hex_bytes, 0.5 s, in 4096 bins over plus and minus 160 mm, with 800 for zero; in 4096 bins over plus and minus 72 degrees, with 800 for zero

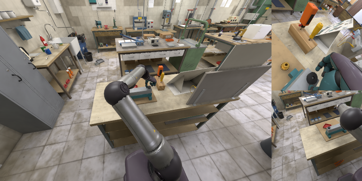R 130 552 633, -2 100 -1, 90 2 44, 25, tips 15 19 124, 15 75 125, 6 44 74, -10 41 66, -21 39 60. Base. Camera 709, 0 69 72, 100 0 0

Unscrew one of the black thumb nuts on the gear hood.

7F88088687FF807D59C5A8088348038017D0800800800800800800800800800800800800800
